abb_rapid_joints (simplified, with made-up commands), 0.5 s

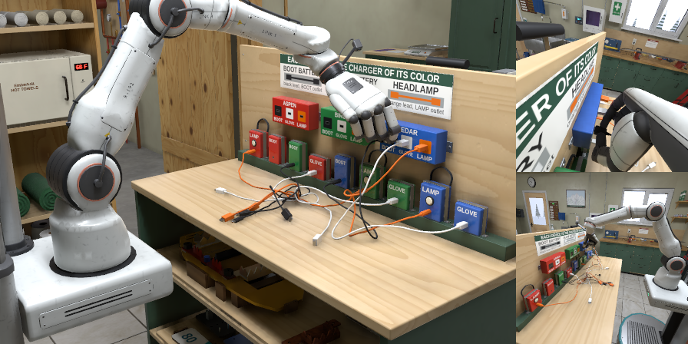R joints -2 26 83 -67 76 106, 752 -132 196, 39 -6 -92, -15 -99 0, 3, tips 24 49 154, 26 82 157, 9 64 89, -14 62 79, -31 59 72. Torso joints 517. Base. Camera -312 -1111 570, 55 78 -30, 81 -58 -2
MoveAbsJ [-1.6,26.3,83.0,-67.1,75.8,105.7], v10, fine, tool0;
g_MoveTo 2.9;
Set_thumb [24.0,49.1,154.3];
Set_index [25.8,82.3,156.8];
Set_middle [9.3,64.2,88.7];
Set_ring [-14.2,61.6,79.0];
Set_little [-31.2,59.5,71.8];
Set_torso [516.6];
Set_base [0.0,0.0,0.0];

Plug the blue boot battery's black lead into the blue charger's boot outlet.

MoveAbsJ [-1.5,28.0,80.6,-67.0,76.1,104.9], v20, fine, tool0;
g_MoveTo 0.0;
Set_thumb [28.2,80.2,137.2];
Set_index [31.8,53.1,137.4];
Set_middle [9.3,64.2,88.8];
Set_ring [-14.3,61.7,78.5];
Set_little [-30.5,59.4,72.2];
Set_base [0.1,0.0,0.0];
